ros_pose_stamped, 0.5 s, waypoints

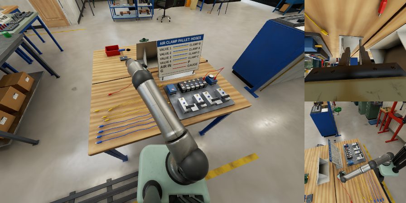R 753 178 105, 41 -59 -70, 82 57 0, 27. Base. Head 0 55. Camera 4 150 713, 58 0 -82, 0 -100 0
pose: {position: {x: 0.7535, y: 0.1776, z: 0.1054}, orientation: {x: 0.426, y: 0.817, z: -0.180, w: 0.343}}
gripper: {position: 0.0271}
base: {forward: 0.0000, left: 0.0000, turn_left: 0.000}
head: {pan: 0.001, tilt: 0.958}

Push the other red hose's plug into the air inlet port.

pose: {position: {x: 0.7895, y: 0.2446, z: 0.0672}, orientation: {x: 0.291, y: 0.829, z: -0.156, w: 0.452}}
base: {forward: 0.0000, left: 0.0001, turn_left: 0.000}
